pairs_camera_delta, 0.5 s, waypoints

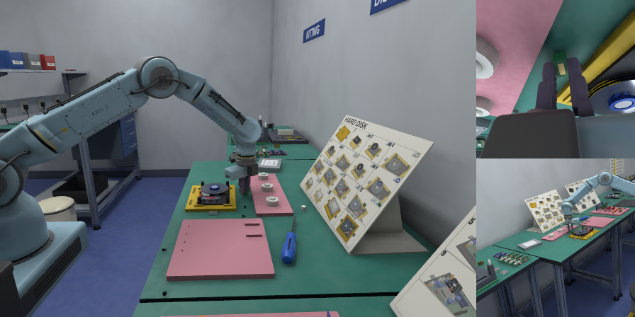R 26 103 954, 0 96 29, -75 19 -63, 13. Base. Camera 1219, 0 -96 -29

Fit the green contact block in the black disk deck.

position x=-23 y=-37 z=-34 rotation rx=+0.0 ry=+11.2 rz=+3.4 grip=-13
